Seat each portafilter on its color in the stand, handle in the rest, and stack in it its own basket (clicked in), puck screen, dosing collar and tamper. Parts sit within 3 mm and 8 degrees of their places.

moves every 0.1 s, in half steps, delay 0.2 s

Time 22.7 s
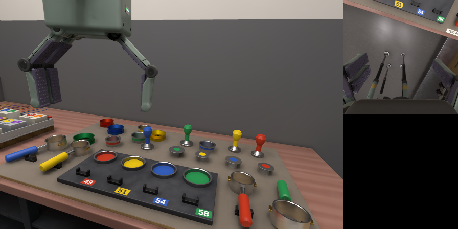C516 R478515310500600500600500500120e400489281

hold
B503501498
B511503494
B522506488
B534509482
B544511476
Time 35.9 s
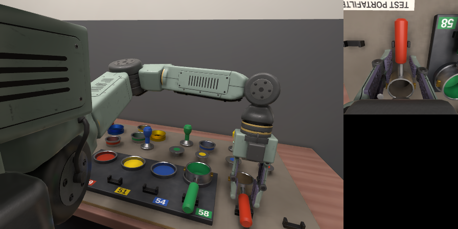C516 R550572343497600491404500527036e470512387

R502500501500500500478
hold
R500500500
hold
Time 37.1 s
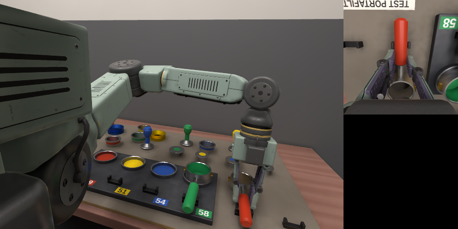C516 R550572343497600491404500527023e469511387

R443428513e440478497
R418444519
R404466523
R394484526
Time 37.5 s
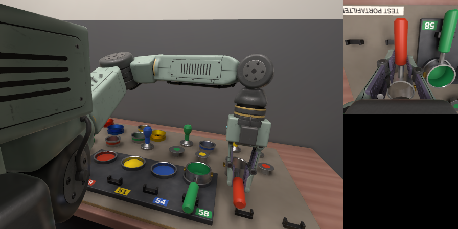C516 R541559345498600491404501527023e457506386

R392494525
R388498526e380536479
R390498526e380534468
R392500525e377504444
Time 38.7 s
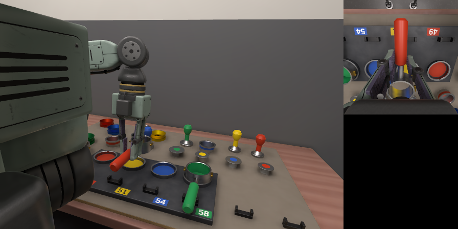C516 R471556361498600491404501527023e384511343

R406520523e464502406
R431528517e479502432
R461534510e492490455
R485528506e498488480
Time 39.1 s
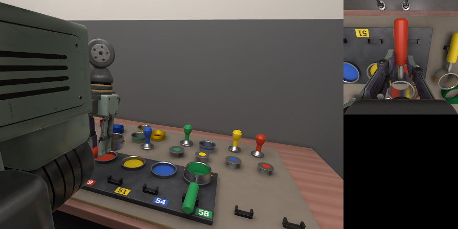C516 R450559366498600490404500527023e376511323

R497516503
R500508500
hold
hold
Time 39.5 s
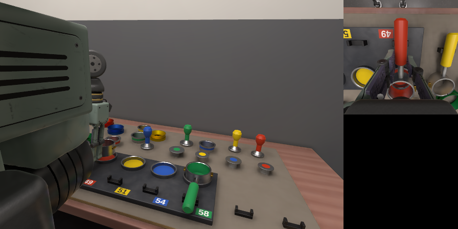C516 R447565367497600491404500527023e376510320

hold
R500504500
R502508501
R503512499
R501514498
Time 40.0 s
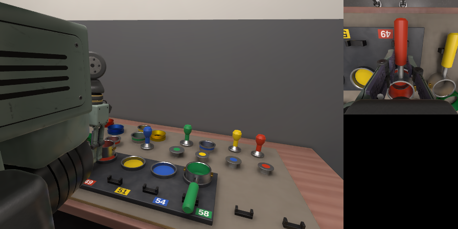C516 R447566367497600491404500527023e376511320

R498514499
R499512502
R500506500
hold
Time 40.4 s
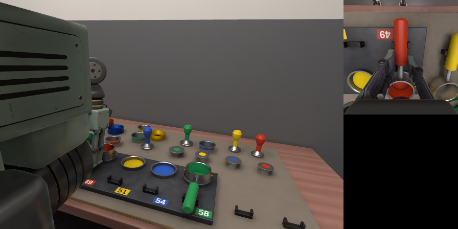C516 R447569367497600491404500527023e375512321

R500500500
hold
R500502500500500500510
R500502500500500500508
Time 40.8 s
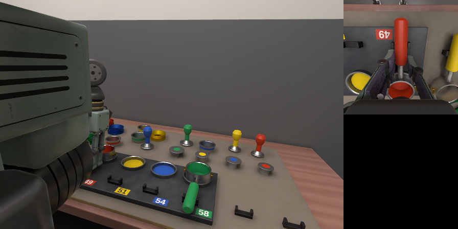C516 R447569367497600491404500527023e375512321

R500500500
hold
R500496500
R500480500
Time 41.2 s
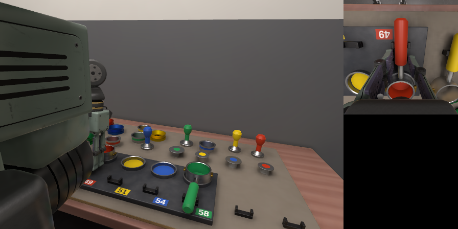C516 R447569367497600491404500527031e375512321

R497464501
R487460506
R472468514500500500504
R444480528
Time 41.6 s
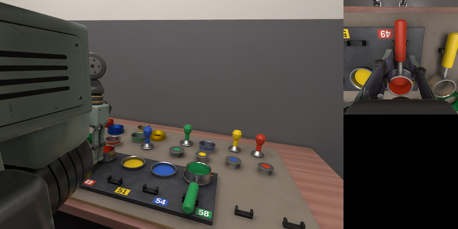C516 R446563368497600491404500527031e376510320

R422490537e494498462
R409498544e499482458
R409502544
R430508533
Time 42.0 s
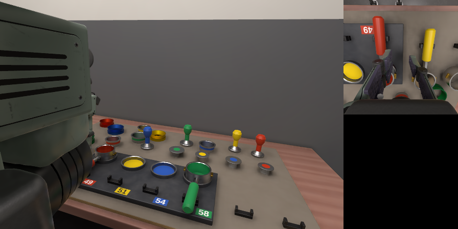C516 R431560375498600491404500527035e375509312

R455512521
R480508510
R494504504
hold
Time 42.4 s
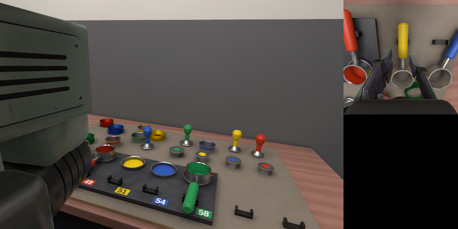C516 R420562380498600491404500527035e374511310

R500500500
R500502500
R500512500
R500524500
R499532502
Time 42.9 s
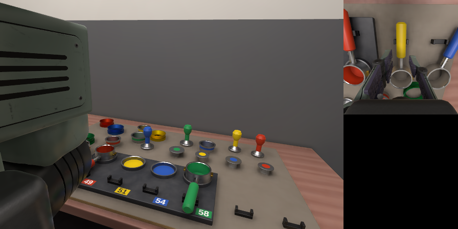C516 R420563380497600491404500527035e374511310

R499536502
R500534500
R500526500
R498518499
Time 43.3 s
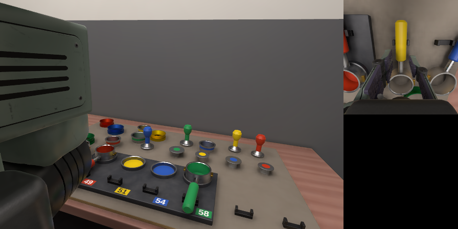C516 R420570380497600491404500527035e373515311

hold
R500502500
R500500500500500500478
hold
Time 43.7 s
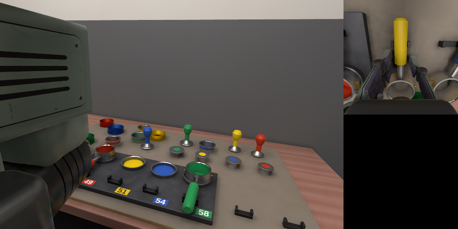C516 R420573380497600491404500527035e373516310

hold
hold
hold
hold
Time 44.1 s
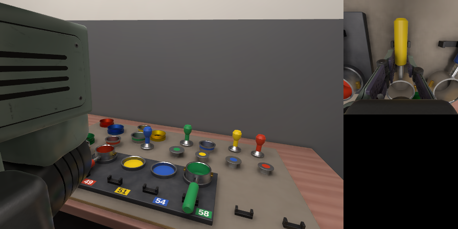C516 R420573380497600491404500527023e373516310

hold
hold
R500496500
R502478501
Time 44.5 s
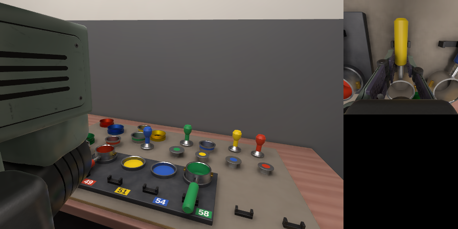C516 R420573380497600491404500527023e373516310

R507456498
R527438488
R551428479
R575442470
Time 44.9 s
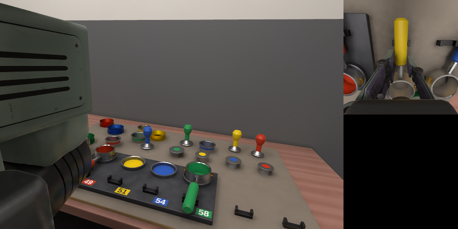C516 R421567380497600491404500527023e374512311

R592464465
R599482462
R602492460
R599500462e523474552
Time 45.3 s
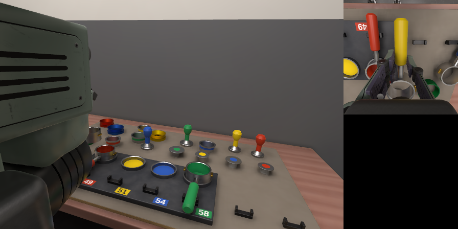C516 R438556373497600491404499527023e377503316

R599504462e520498572
R597510463e525506582
R590520465e528520592
R561528476e521522568
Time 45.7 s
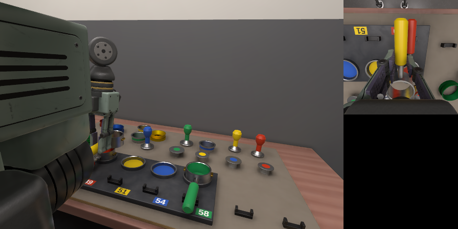C516 R460557365497600491404499527023e383500331

R536534487
R515528494
R505518497
hold
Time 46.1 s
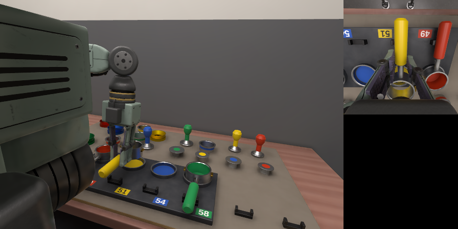C516 R471563360497599491404499527023e386503341

hold
hold
R498504499
R498508499
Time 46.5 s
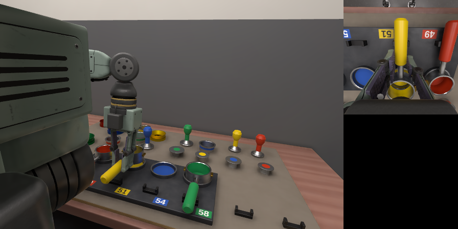C516 R471565360497600491404500527023e386503341

R500512500
R500514500
R500514500
R500512500
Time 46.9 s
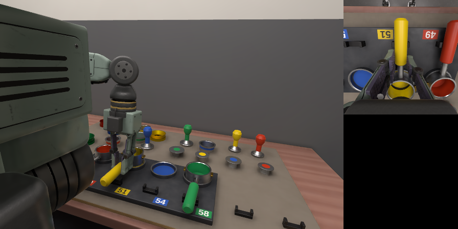C516 R471568360497600491404500527023e386504342

R500508500
hold
hold
R500500500500500500510
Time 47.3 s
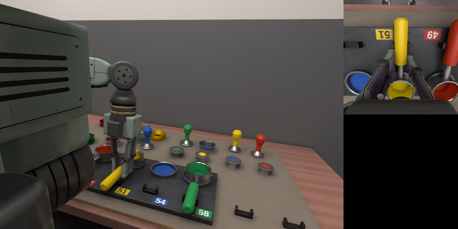C516 R471569360497600490404500527023e386505342

R500500500500500500508
hold
hold
hold
hold
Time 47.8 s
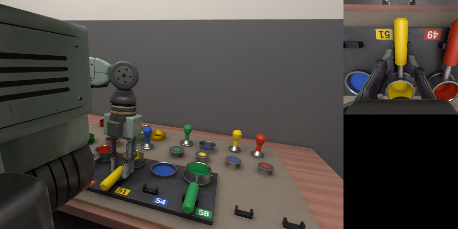C516 R471569360497600490404500527031e386505342

R500490500
R500472500
R495464503
R485466506500502500500
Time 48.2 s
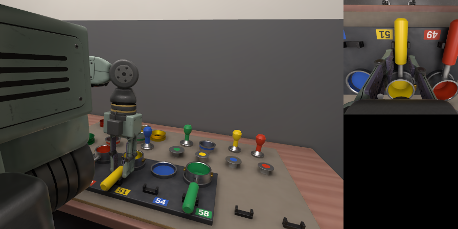C516 R471567360497600491404500527031e386504341

R462474513500504500505
R435484525503508499500
R413490532503510499500
R402496535502512501500
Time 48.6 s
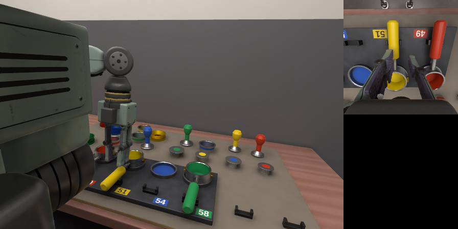C516 R463561363498600492405500530035e382506334

R397500535502512501500e472516421
R397500535502512501500e481500420
R397500535504514501500e490486423
R397502537504514501500e491498438
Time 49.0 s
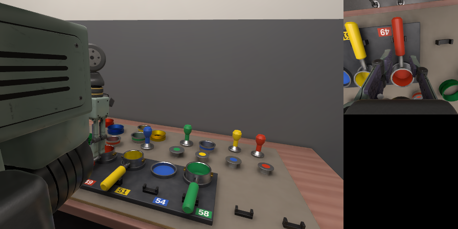C516 R442560371498600493408501538036e375511318

R399500536504512501500e492508453
R402500535503512499500e498494455
R399500538503512499500e501492466
R397500537504512501500
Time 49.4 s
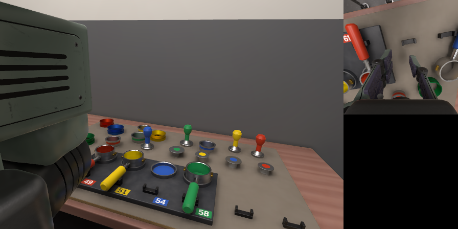C516 R420560378499600495412501547036e373511306

R399504536504512501500
R402506535502512501500
R420508530502510501500e501492496
R444514523502508501500e505480497
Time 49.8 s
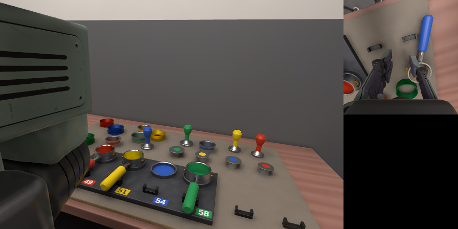C516 R398561386499600497416501555036e372514303

R466512514e503488497
R487506506502502501500
R497500501
hold
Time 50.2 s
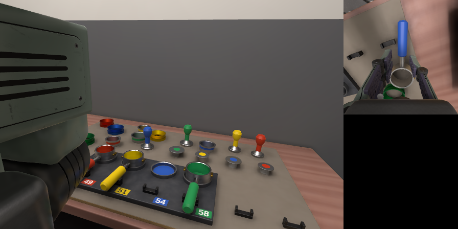C516 R390563389499600498419501558036e373512302

hold
R501512504
R502526507
R502534507
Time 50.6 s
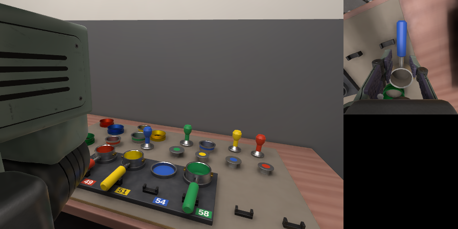C516 R390563389499600498419500558036e373513302

R501536503
R502532501
R500528500
R500518500
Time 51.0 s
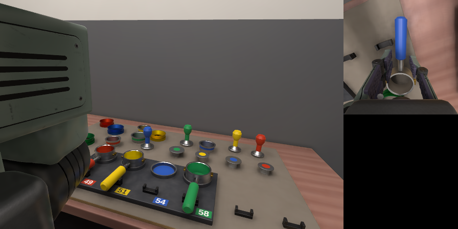C516 R390571390499600498419500558036e372516303

R500508500
hold
R500500500500500500478
hold
hold
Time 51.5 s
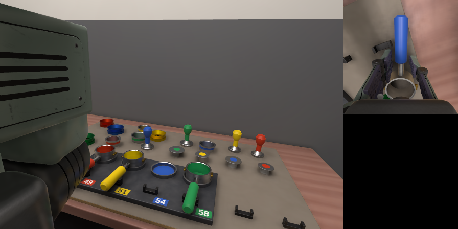C516 R390573390499600498419500558036e372517303

hold
hold
hold
hold
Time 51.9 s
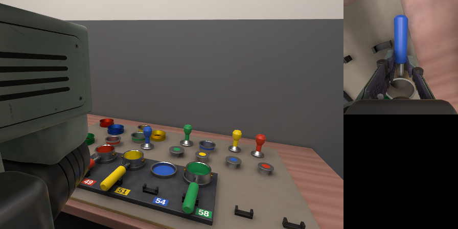C516 R390573390499600498419500558023e372517303

hold
R500496500
R500476500
R503450499
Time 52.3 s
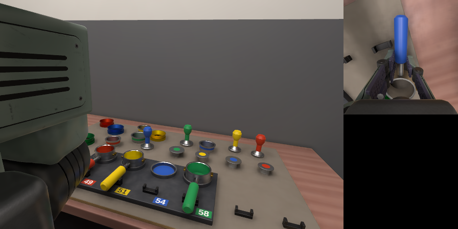C516 R390573390499600498419500558023e372517303

R522438492
R545438486499496502500
R571452477499494502500
R590470471498492499500
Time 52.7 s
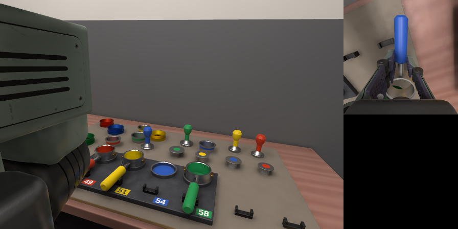C516 R393563389499600498418500558023e373511303

R597486467498490499500
R600494466498490499500
R603498465498490499500
R603500465498490499500
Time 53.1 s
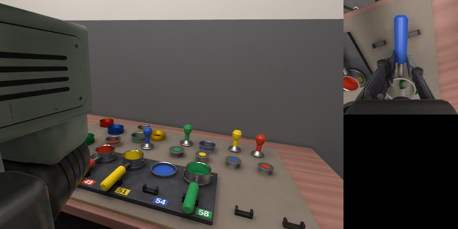C516 R412558383497600497415499552023e375505303

R603500465496490499500e508490540
R602498467496490499500e505502554
R602500467498492499500e510496558
R602500467498492499500e513502570
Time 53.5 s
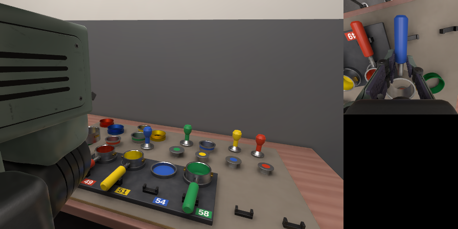C516 R434558375497600495411500546023e377501311

R602498467498490499500e518500580
R602498467498490499500e525504590
R600498466498490499500e537496592
R600500466496490499500e545498599
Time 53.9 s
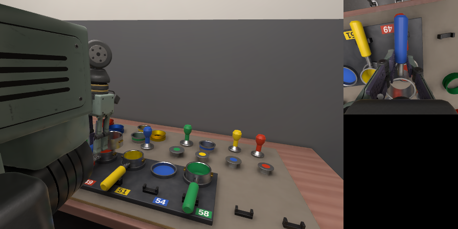C516 R456558368496600494408499539023e381501328

R604500467496490499500e556504609
R604502467498490499500e568508611
R599506468498492499500e576512608
R590510469498492499500e576518599
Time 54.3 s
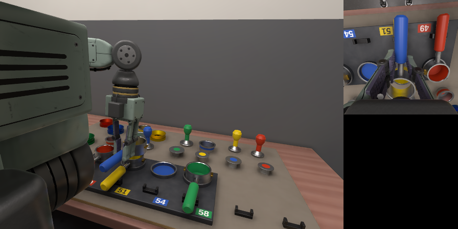C516 R478558360496600492405499533023e394500351

R569518477499494497500e563530578
R540524488499496497500e538526544
R516522495
R505516497
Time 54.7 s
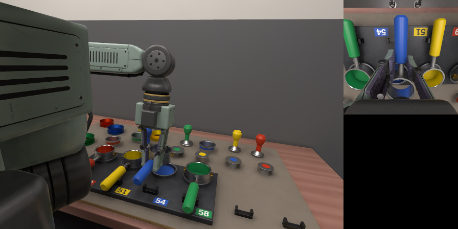C516 R494561355497600491404499528023e407505367

R500508500
hold
hold
hold
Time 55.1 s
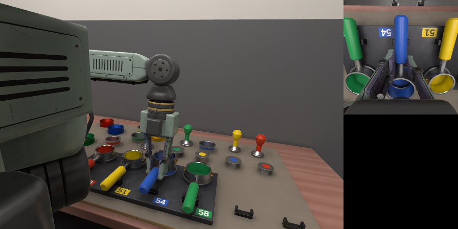C516 R496565354497600491404500527023e407506368

R500502500
R500508500500498500500
R501512498
R501514498
R502514501
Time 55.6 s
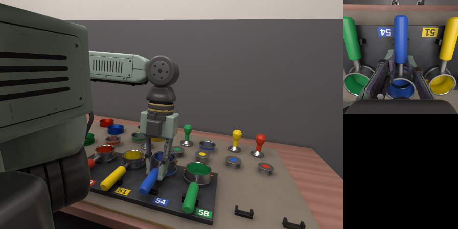C516 R496566354497600491404500527023e407506368

R501512503
R500506500
hold
hold
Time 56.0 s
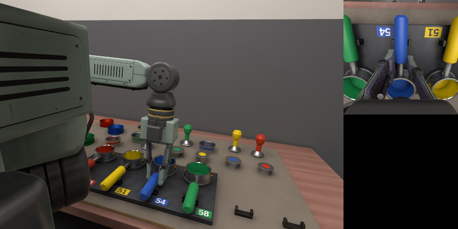C516 R496569355497600491404500526023e407507368

hold
R500502500500500500510
R500502500500500500508
hold
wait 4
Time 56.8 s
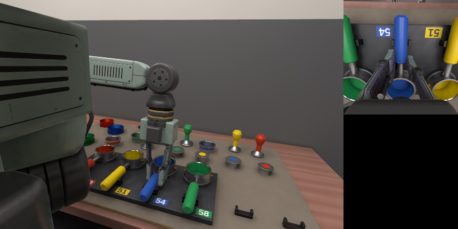C516 R496569354498600491404500526023e407507368

hold
R500486500
R499464502
R494442517500506500500
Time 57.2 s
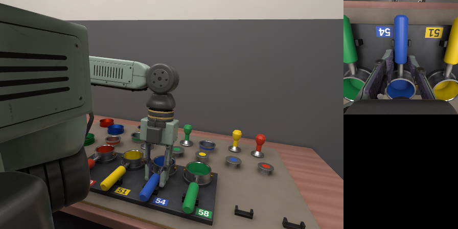C516 R496569354498600491404500526031e407507368

R490428543502516501500
R483434568502524501540
R478452590502532501540
R475474606503536499540
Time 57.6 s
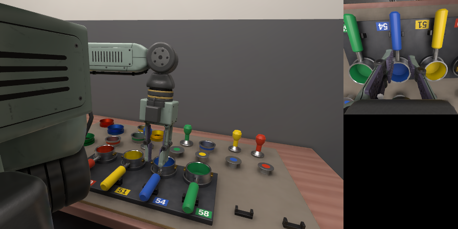C516 R494555363497600492407500536031e406505366

R475490612503540499538e495514503
R473498611503540499500e498502499
R473500611504540499500e502484494
R473502613504540499500e506492502
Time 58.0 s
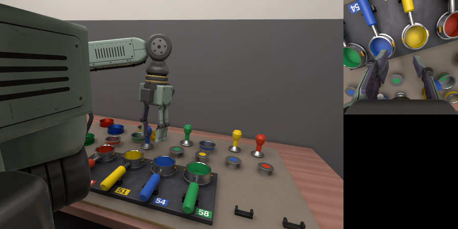C516 R488551386496600494421501561061e405508367

R473500613504538499500
R474502616505540497500e516508516
R472504615505540497500e519496513
R473502613505540497500e524498516
